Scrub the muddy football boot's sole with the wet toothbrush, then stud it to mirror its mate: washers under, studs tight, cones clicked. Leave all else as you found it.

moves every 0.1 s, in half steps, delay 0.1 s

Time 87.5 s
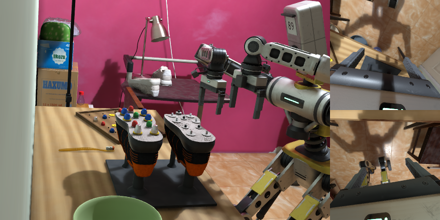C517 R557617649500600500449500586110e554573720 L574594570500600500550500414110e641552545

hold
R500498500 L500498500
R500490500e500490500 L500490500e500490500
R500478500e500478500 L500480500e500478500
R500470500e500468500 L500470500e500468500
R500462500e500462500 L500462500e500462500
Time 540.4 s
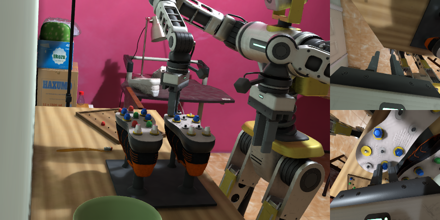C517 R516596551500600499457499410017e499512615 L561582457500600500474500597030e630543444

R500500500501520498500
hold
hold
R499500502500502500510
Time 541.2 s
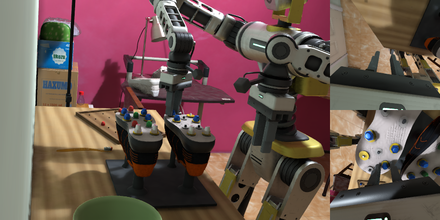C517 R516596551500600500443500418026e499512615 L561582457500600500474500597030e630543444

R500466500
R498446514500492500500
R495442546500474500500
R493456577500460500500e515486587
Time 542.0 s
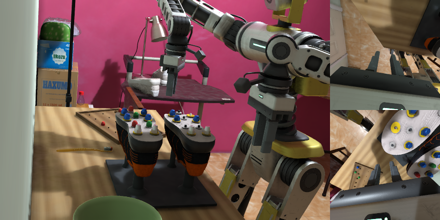C517 R513588574500600500479500402026e503510640 L561582457500600500474500597030e630543444

R491562592500452500500
R491562592502452501500e539576595
R490562594502452501500e555584600
R490562594500454500500e570578589
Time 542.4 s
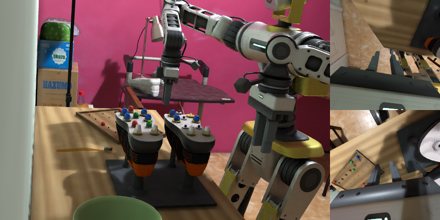C517 R511602595500600500516500401026e510524661 L561582457500600500474500597030e630543444

R491562592500454500500e578562582
R490562594501452503500
R488562593501452503500
R490562589502454501500
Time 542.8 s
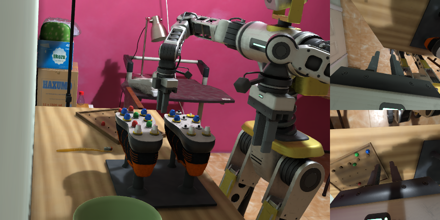C517 R508616615500600499549500413026e527538680 L561582457500600500474500597030e630543444

R492558579500456500500
R493556562500464500500
R495554537502474501500
R497548516502484501500
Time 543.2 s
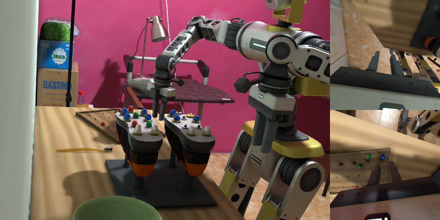C517 R507629631500600500572500431026e539541687 L561582457500600500474500597030e630543444

R500536504
R500522500
hold
hold
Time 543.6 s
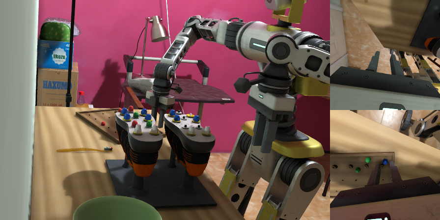C517 R507636632500600500576500435026e536541685 L561582457500600500474500597030e630543444

hold
hold
R500500500
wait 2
R502518501498492499494
R504532502498486499500
R504522502
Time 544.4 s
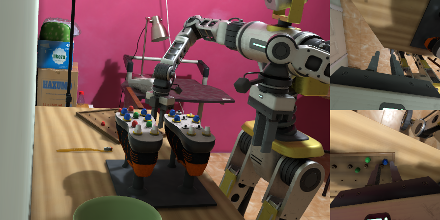C517 R507637632500600500577500436020e535541685 L561582457500600500474500597030e630543444

R502506501
hold
hold
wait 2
R500502500
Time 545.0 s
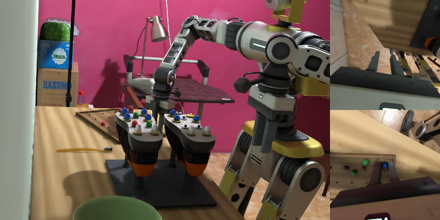C517 R507640632500600500579500439020e534541684 L561582457500600500474500597030e630543444

R500508500
R500512500
R499512502
R500500500
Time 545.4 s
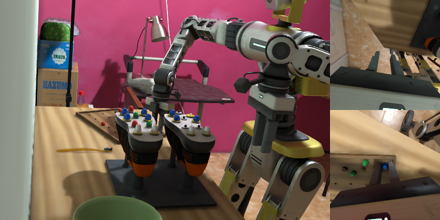C517 R507641632500600500579500439020e533541683 L561582457500600500474500597030e630543444

hold
hold
hold
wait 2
R499484502500500500505
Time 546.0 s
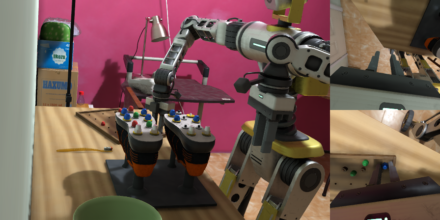C517 R507641632500600500579500439020e533542683 L561582457500600500474500597030e630543444

R497470501500504500500
R498478499500526500500
R499494497500552500500
R499500497500564500500
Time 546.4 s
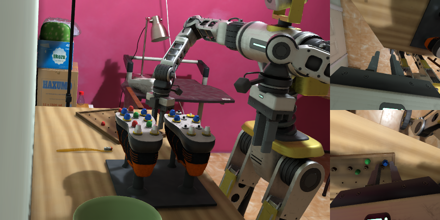C517 R507637632500600499570500429025e535541685 L561582457500600500474500597030e630543444

R498502499500562500500
R498516499500542500500
R498528499500518500500
R497520507
